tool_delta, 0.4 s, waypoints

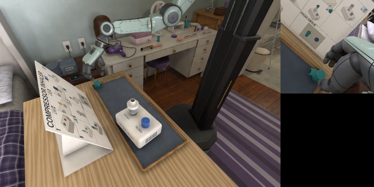R -256 480 704, 0 100 0, -76 0 -64, 45, tips 19 24 148, 31 88 150, 8 88 149, -13 49 80. Camera 574, 0 66 75, 100 0 0

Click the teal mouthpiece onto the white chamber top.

R492508503500500500499t500500500i500500500m500500500r499500500
